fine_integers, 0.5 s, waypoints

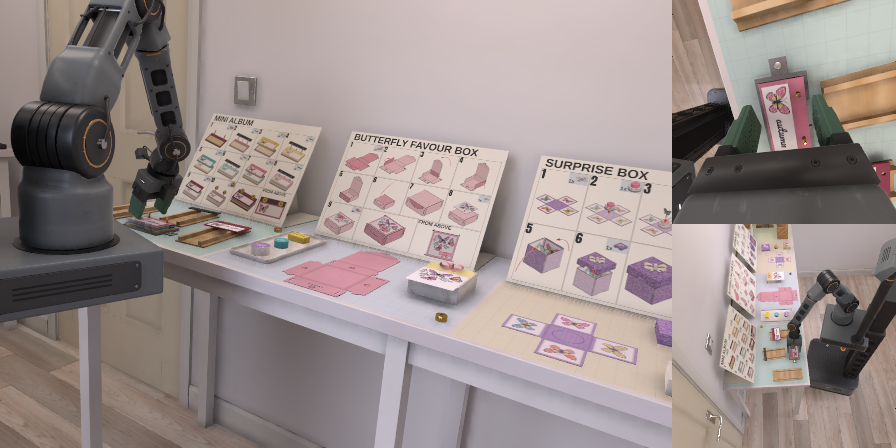R 331 317 48, -11 41 -90, 96 29 1, 65. Camera -195 -920 356, 66 71 -23, 74 -66 9
33095,31708,4836,-16433,-22257,-3851,6469

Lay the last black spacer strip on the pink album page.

33083,31711,5725,-16423,-22255,-3838,6469
